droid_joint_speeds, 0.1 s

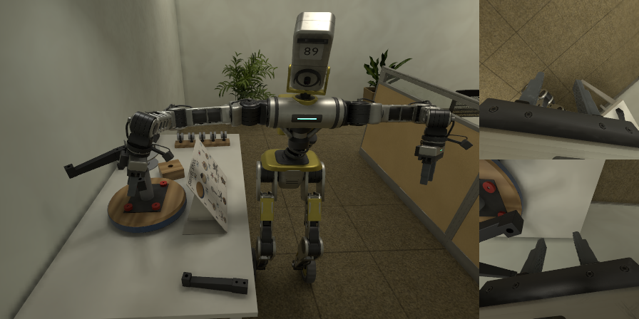R joints 85 78 -67 80 66 -103 66, 421 -591 364, 8 -33 -94, 94 33 -3, 48. L joints 107 102 -90 132 90 -90 -108, 320 390 330, 29 0 -96, 63 -75 19, 52. Torso joints 396. Base. Camera 1064 -265 839, -86 0 -51, 0 100 1

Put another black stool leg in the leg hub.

[-0.01, -0.40, -0.26, 0.08, 0.02, 0.04, 0.78, 0.57, -0.01, 0.00, -0.01, 0.00, -0.01, 0.01, 0.00, 0.53, 0.004, 0.000, 0.000, 0.00]
